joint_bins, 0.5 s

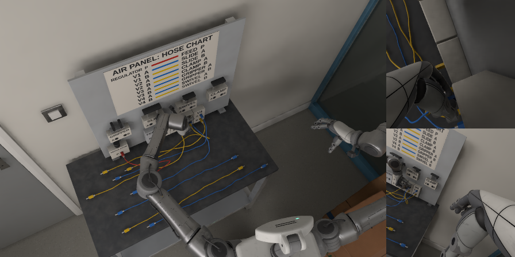R joints 63 96 -11 107 -71 81 -152, 455 -298 396, 16 24 -96, 94 27 23, 104, tips 9 -10 133, 25 112 135, 6 113 135, -11 113 131. L joints 85 57 -80 65 -74 62 -35, 802 204 102, 55 -69 -48, 17 -47 87, 2, tips 18 -38 123, 19 -63 123, 7 -49 68, -11 -47 60. Torso joints 527. Base. Camera -90 383 1598, 49 -11 -87, -17 -98 2

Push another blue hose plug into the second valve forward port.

128 128 128 128 128 128 128 255 128 128 128 128 128 128 128 128 128 128 128 128 128 128 128 128 128 128 128 34 127 135 128 127 122 128 127 129 136 128 131 137 128 128 128 128
